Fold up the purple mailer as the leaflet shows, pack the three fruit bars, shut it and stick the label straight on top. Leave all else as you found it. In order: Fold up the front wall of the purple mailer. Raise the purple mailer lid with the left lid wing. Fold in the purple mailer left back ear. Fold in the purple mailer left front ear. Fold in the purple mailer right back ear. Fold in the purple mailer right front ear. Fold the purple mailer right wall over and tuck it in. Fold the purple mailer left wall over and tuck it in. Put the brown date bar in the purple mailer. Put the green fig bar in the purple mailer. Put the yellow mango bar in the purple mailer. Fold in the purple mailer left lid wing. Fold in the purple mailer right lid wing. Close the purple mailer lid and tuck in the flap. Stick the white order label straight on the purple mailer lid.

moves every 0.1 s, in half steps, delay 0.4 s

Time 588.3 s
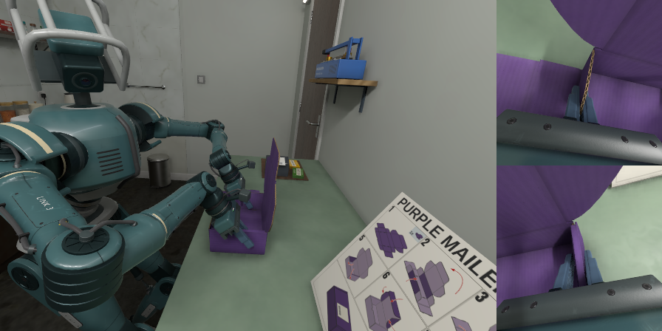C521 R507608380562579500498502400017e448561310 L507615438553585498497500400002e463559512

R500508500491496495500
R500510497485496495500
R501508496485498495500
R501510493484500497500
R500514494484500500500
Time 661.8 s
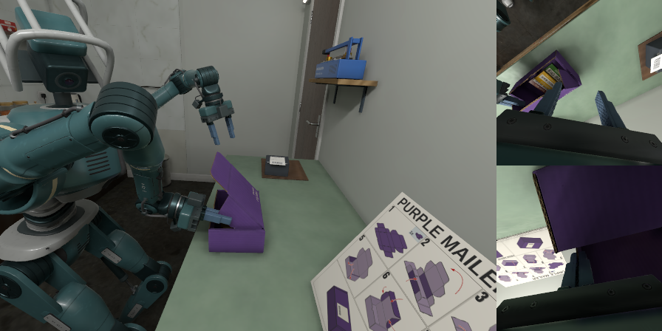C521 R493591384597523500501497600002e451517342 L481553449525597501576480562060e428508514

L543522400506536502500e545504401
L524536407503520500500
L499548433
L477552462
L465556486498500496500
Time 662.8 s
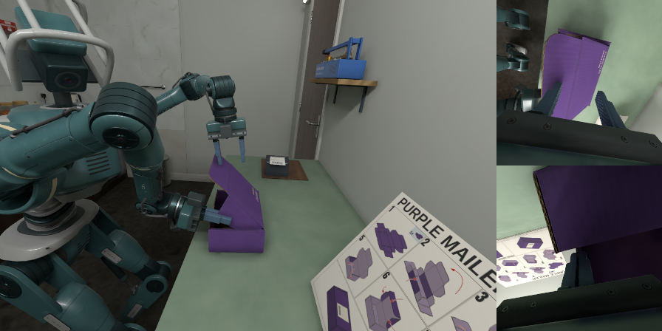C521 R492591384597523500501497600002e451517342 L488564416515599500599485501060e447511483

hold
L504506501
hold
hold
hold
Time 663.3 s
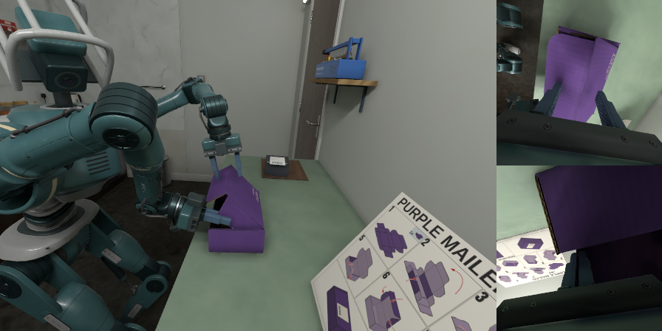C521 R492591384597524500501498600002e451517342 L487575416520598500598480501060e448515485

R504498498
hold
hold
hold
R501498498500502500540
R501498498500502500540
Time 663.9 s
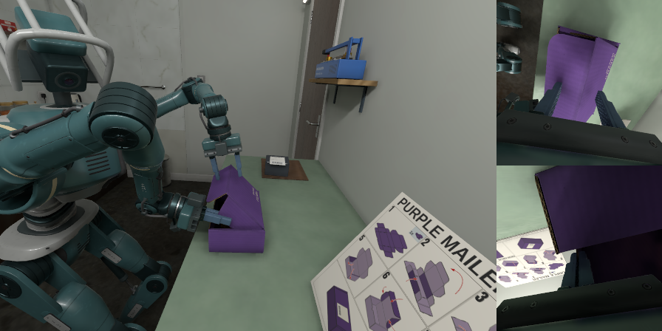C521 R493591384597524500501498600002e451517341 L487575416520598500598480502060e448515485

R501498498500502500540
R499502502502500501540
R500502500502500501540
R500502500499500502540
R500502500499500502540
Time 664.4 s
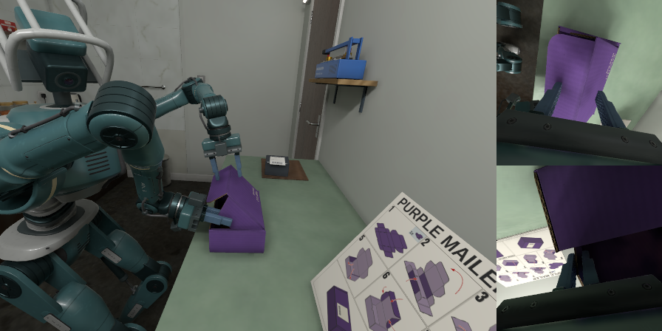C521 R493590383597524499501498600017e451517341 L487575416520598500598480502060e448515485

R502502501500500500532
hold
R500500500
hold
hold
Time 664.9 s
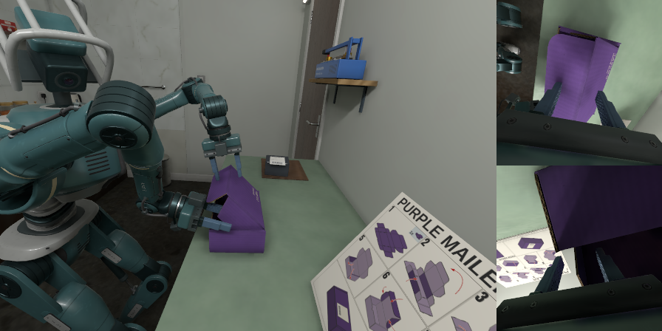C521 R493591383597524499501498600062e451516341 L487575416520598500598480502060e448515485

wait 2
R492498501500502500500
R470494501500508500500
R452490498500516500500e506506524
R448486490499528502500e508510531
R456486468497534503500
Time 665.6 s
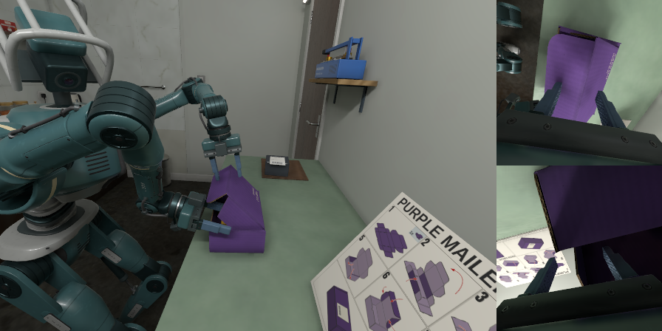C521 R493590383597524499501497600080e451517341 L487575416520598500598480502060e448515485

R475490431498536506500
R494494405500528518500
R508490410506512542500
R517486431515496560500
R527482460521486571500e384478328
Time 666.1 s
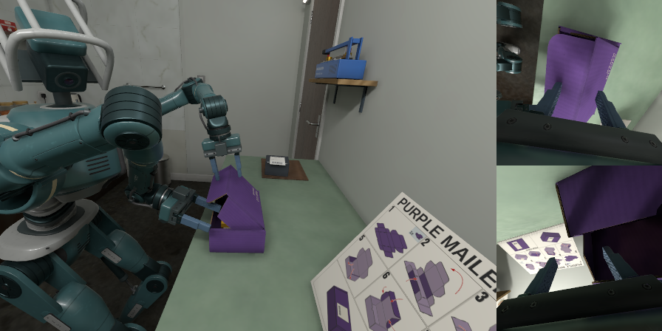C521 R481588379594526479522499598080e452518345 L487575416520598500598480502060e448515485

R541486480520478569500e410522365
R566492493515468563500e453530426
R589496500510462556500e497526479
R605498506507466548500e538534517
R612504511503476539500
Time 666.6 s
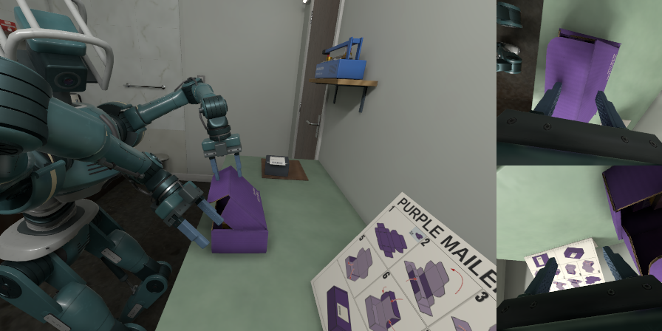C521 R485584360572567480525501597080e434510311 L487576416520598500598480502060e448515485

R612514519500488534500
R606522533498494527500
R589532550498498524500
R568540568497500521500
R536544591497500519500
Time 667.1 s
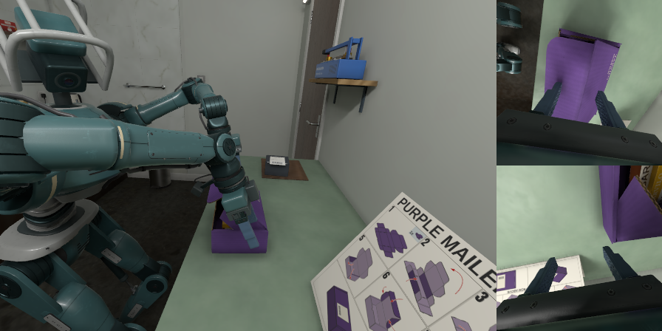C521 R510584361537593501500499600080e435519306 L487576416520598500598480502060e448515485

R508544604497500516500
R494546603498500514500
R491548594498500514500
R486550575499500517500
R483546554499498517500
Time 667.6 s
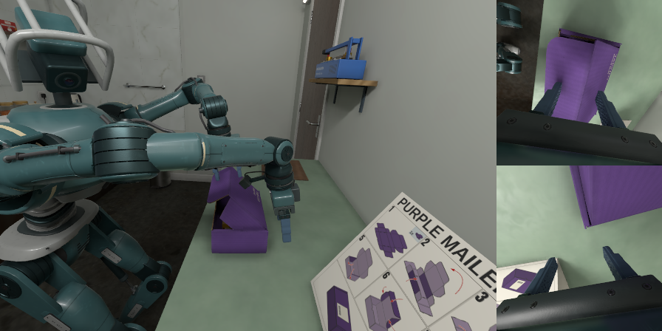C521 R527593378517599501499499600080e454529334 L487576416520598500598480502060e448515485

R487528528
R495510509500500503500
hold
hold
hold
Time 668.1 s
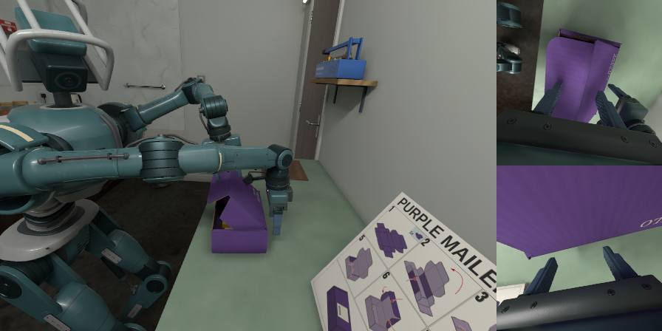C521 R524604398502600500498500600080e458541358 L487576416520598500598480502060e448515485

hold
R502502501
hold
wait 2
R493504499499498502500 L502508501
R484506500500496503500 L500514500500498497500
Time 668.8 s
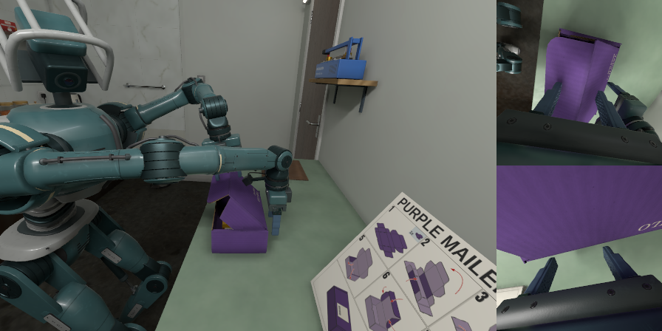C521 R523605398502600500499500600080e458542359 L487576416520598500598480502060e448515485

R482506500500496503500 L498516499500496497500
R484504500500498503500 L501516498500496500500
L508520499
L516524500500498497500e504504495
R500502500 L517530501501498493500
L514536502501498490500
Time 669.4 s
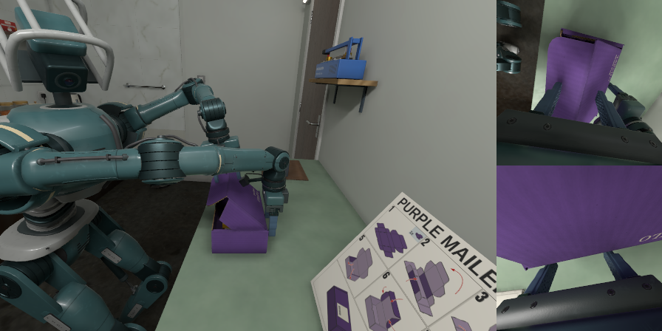C521 R520606398501600500496500600080e458541357 L486578416521598501598479503060e448515485

L506540502500500482500
L496540502501500474500
L492538501501500477500
L494536500500500484500
L497536500501500490500
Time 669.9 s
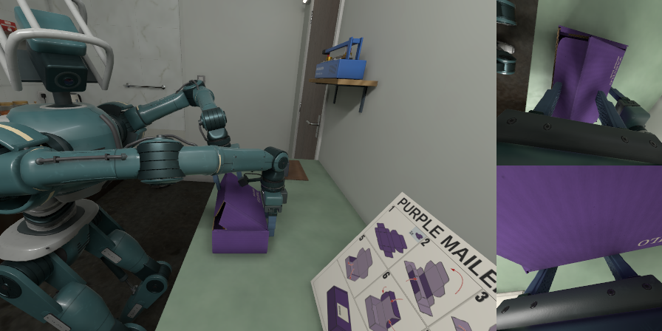C521 R520606398500600500496500600080e458541356 L488584416524597501597476504060e450517484

L499534502501500493500
L502524501
hold
hold
hold
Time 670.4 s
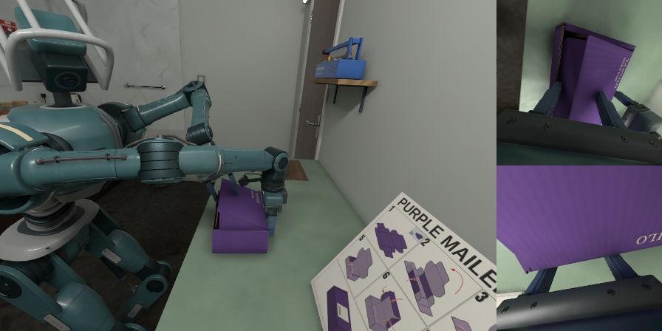C521 R520606398500600500496500600080e458541356 L486593415538593502592462503061e450518484

L502502501499498510539
L497500503500498518500
L492500501499500526500
L484496500498500530500
L480496499498500530500
L479496500498500530500
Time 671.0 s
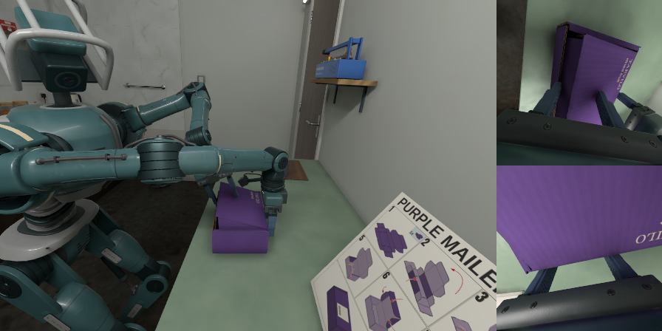C521 R520606398500600500496500600080e458541356 L485595415537593502593463504061e451519484

L482502500498500530500
L484506500498500527500
L487512500500500521500
L490516499501500514500
L493522499e504506493
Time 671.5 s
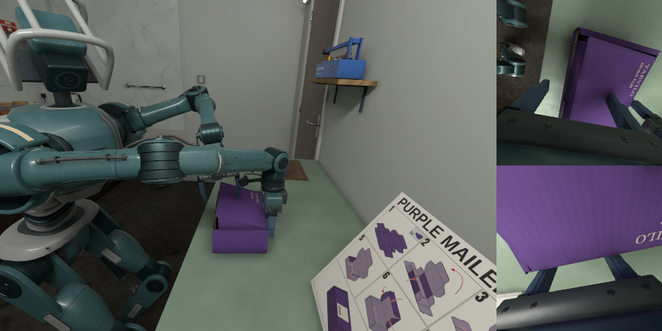C521 R520606398500600500496500600080e458541356 L482594415513599500599487504100e452522485

L496524499
L497520500
L499516502
L499512502
hold
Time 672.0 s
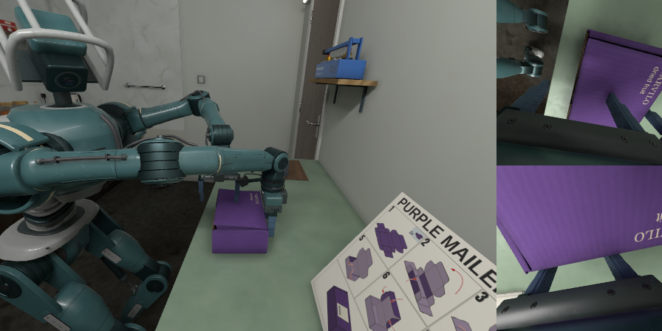C521 R520606398500600500496500600080e458541356 L479597415497600500600503504100e453526484

hold
R511484499500500497460 L499482502500500503460
R522462495501500493460 L500454503502500501460
R521432491501500493462 L508424515502494488460
R509414484 L518412531505488473460
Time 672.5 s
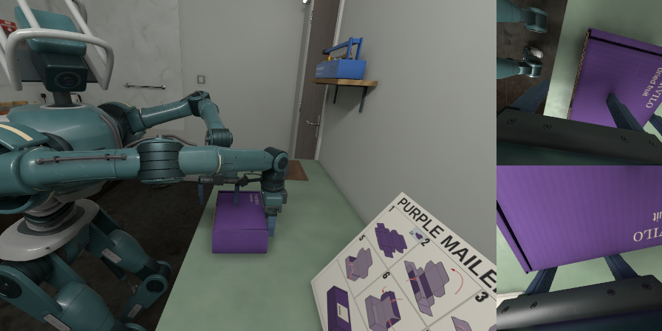C521 R520606398500600500496500600080e458541356 L479599415498600500600502504100e453527484

R493414465497500503500 L534426558514480456460
R480426446496500507500 L549452581520472449463
R466444429499500507500 L558474592523464451500
R461458425 L564486594525460458500e479468503
R472476447502500501500e482470435 L567494594527458462500
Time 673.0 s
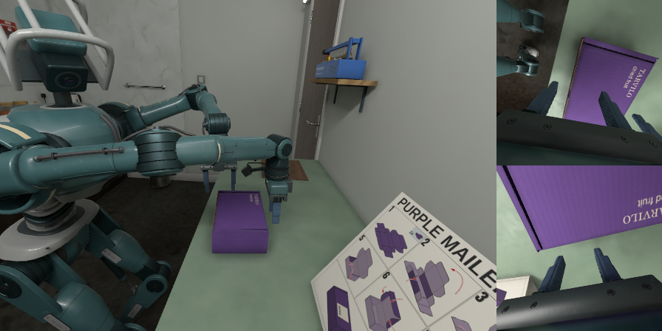C521 R523594396504600501496500600047e458535356 L481586418507600502599493508068e450519487

R488492480 L566498595527458465500
L566502598529460467500
L566504595530460468500
L566504593531462466500e524526475
L564504594533462465500e530542481
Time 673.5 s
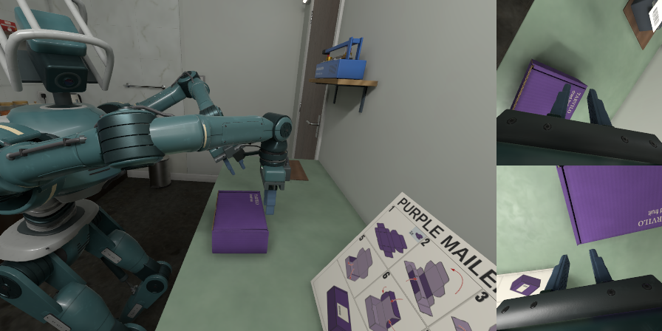C521 R516580381500600500496500600036e454525338 L495579441540587530582451531031e443509490

L563506596534466463500e533556486
L564504594535468465500e531562485
L564500594538474461500e530570486
L563498596541478461500e527574486
L563496596545482460500e524582487
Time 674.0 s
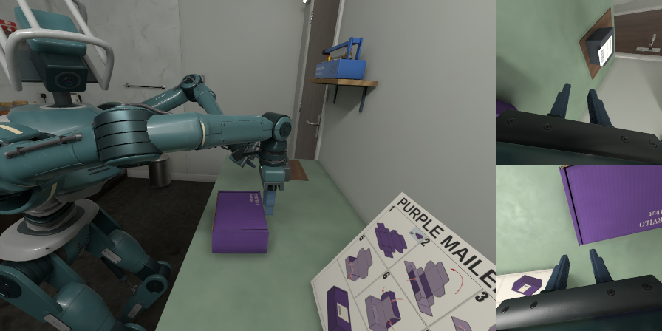C521 R516580380500600500496500600036e454524338 L513579466546560566549421537031e448513486

L558496589544486461500e523586483
L536498557529494475500e515560489
L514500520513500490500
hold
hold
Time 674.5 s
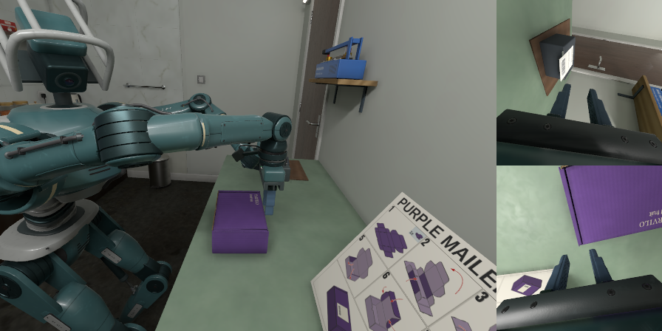C521 R516580381500600500496500600036e454524338 L529579492541517590511402513031e455531482

hold
hold
L510524519
L520548535
L521564537500502500500
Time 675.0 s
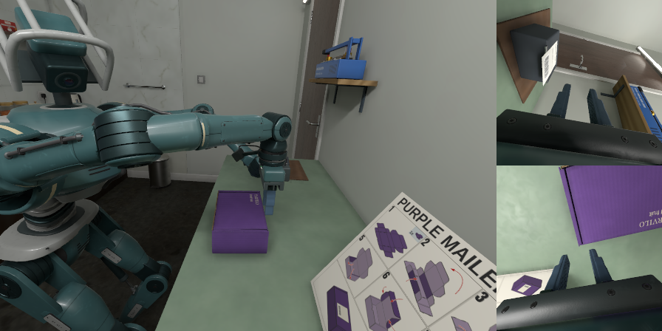C521 R516580380500600500496500600036e454524338 L534578499540499592500400500031e457539481

Re500498500 L516562524e502560501
L510556516e499558502
L507550516
L510538516
L510524522
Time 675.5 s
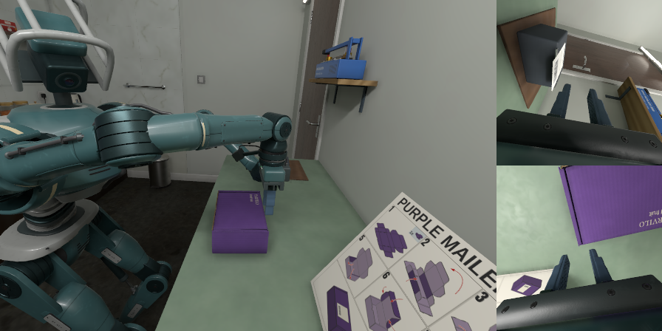C521 R516580381500600500496500600036e454524338 L537587504540500592500400500031e457546480

L512510526
L512502526
L507500516
L502500507
hold
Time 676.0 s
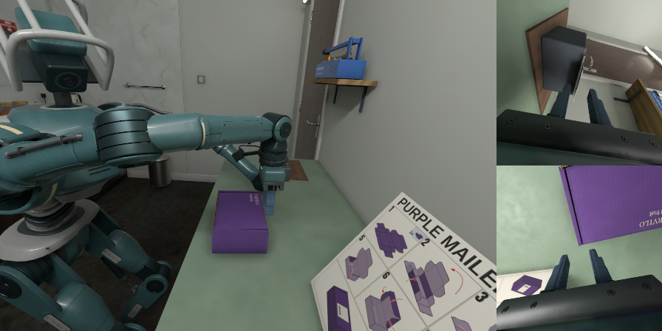C521 R516580380500600500496500600036e453524338 L539598509540499591500400500031e457558479

hold
L500500500500500500470
hold
hold
hold
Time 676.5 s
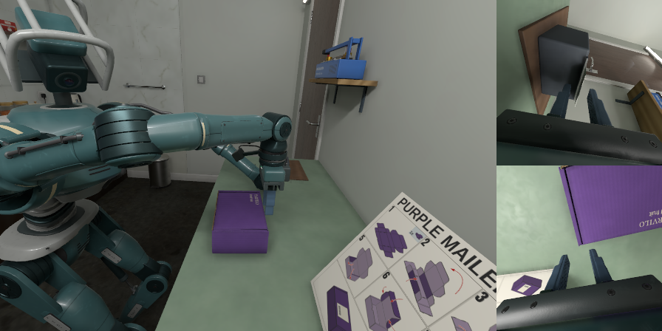C521 R516580380500600500496500600036e454524338 L541598513541500591500400500031e457559480

hold
hold
hold
hold
L500490494
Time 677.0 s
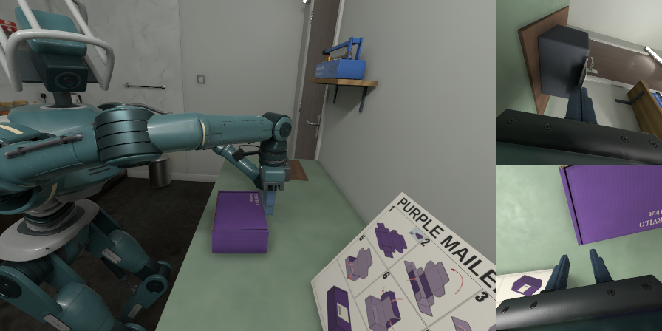C521 R516580381500600500496500600036e454524338 L541598513541500591500400500000e457559480

L498478487
L497470482
L497464485
L499454489
L499440489
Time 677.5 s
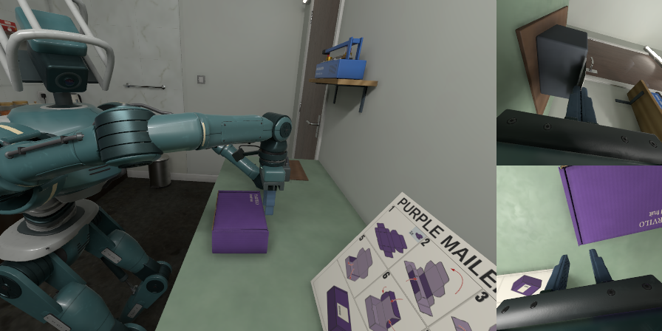C521 R516580381500600500496500600036e454524338 L541597512541500591500400500000e457559480

L498434487
L496434483499502502500
L487436463496512505500
L476438435494522510500
L463452414491528513500
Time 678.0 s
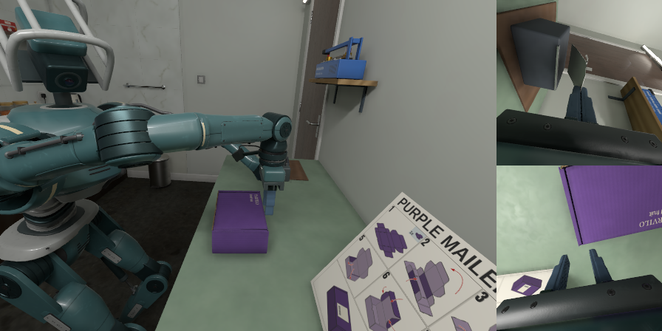C521 R516580380500600500496500600036e454524338 L540585508541500591500400500000e457550482

L457468403491530513500
L454486400490530512500
L454494400490530512500
L452498399491530513500
L451500398492530512500
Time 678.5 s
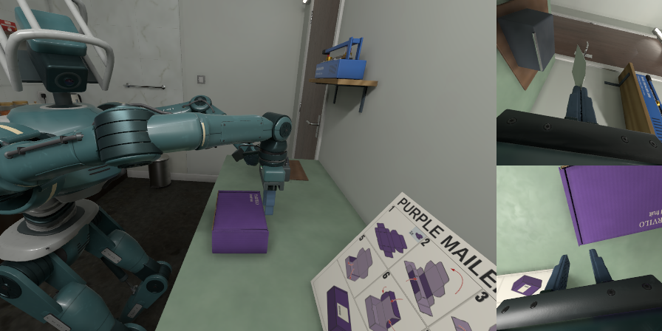C521 R516580380500600500496500600036e454524338 L535570493555508583508400505000e453532489

L451502398490532512500e492472491
L452504399490532512500
L451506400490532512500
L449510399488534514500
L451512400488536514500
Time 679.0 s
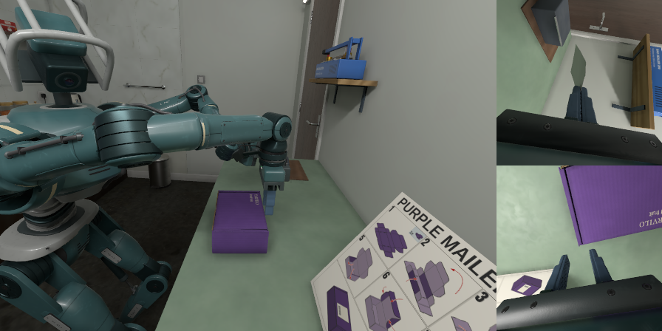C521 R516580380500600500496500600036e454524338 L522568467574521564520402509000e450522490

L451512400487538512500
L451514400487540512500
L450514402487542512500e500494494
L450516402487544512500e501498496
L450516402484548513500e500502503
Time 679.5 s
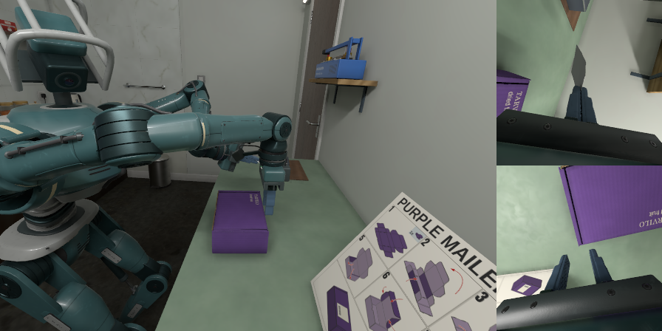C521 R516580381500600500496500600036e454524338 L509570441586536536534407510000e449517488

L450520402483552514500
L453518410481552513500
L468512442488536508500
L488504480495514503500
hold
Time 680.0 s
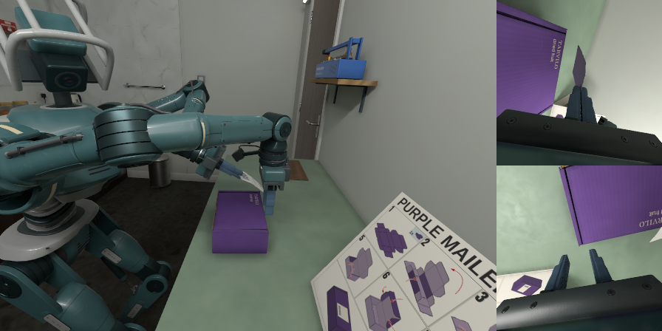C521 R516580380500600500496500600036e454524338 L496574415588547495548412506000e449517486

hold
hold
hold
L502502501
hold
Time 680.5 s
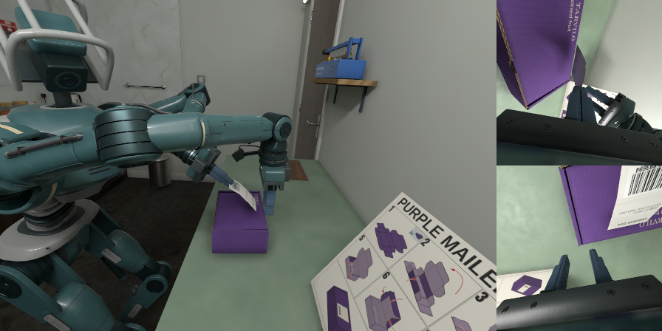C521 R516580380500600500496500600036e454524338 L490576405582550473553415502000e450520489

hold
hold
L500512497
L501524493
L499530492
R500502503 L500530494500498500500
